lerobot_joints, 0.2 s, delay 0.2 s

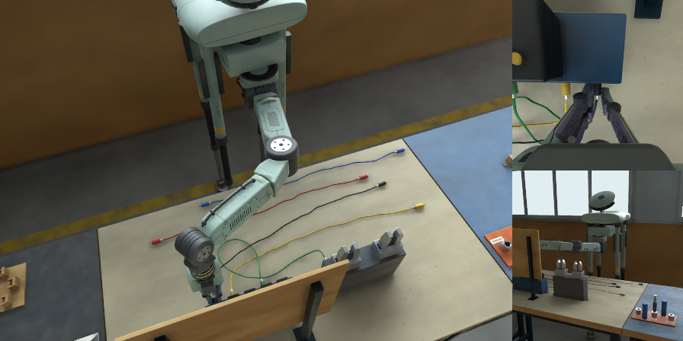R joints 6 100 90 58 -90 -90 -61, 805 -380 64, 18 -1 -98, -5 -100 0, 12. Torso joints 604. Base. Camera 1176 -352 1099, -57 19 -80, 37 93 -4
{"j1.pos": 5.7, "j2.pos": 100.4, "j3.pos": 90.1, "j4.pos": 58.1, "j5.pos": -89.9, "j6.pos": -90.4, "j7.pos": -60.9, "grip.pos": 10, "t1.pos": 603.7, "forward.pos": 0.0, "left.pos": 0.0, "turn_left.pos": 0.0}

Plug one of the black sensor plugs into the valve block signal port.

{"j1.pos": 5.6, "j2.pos": 100.4, "j3.pos": 90.0, "j4.pos": 58.4, "j5.pos": -89.9, "j6.pos": -90.4, "j7.pos": -61.1, "grip.pos": 22, "t1.pos": 603.7, "forward.pos": 0.0, "left.pos": 0.0, "turn_left.pos": 0.0}
